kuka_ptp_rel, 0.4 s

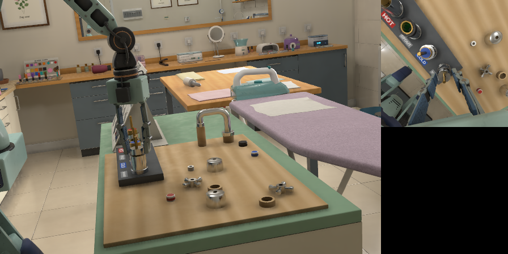R joints 2 16 5 125 -2 38 -63, 410 15 108, 1 0 -100, 92 -38 1, 45. Torso joints 377. Base. Camera 365 -1171 436, 16 96 -24, 98 -19 -10

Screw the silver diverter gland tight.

PTP_REL {A1 7.99, A2 0.59, A3 8.96, A4 -0.24, A5 -4.22, A6 0.56, A7 -42.30}
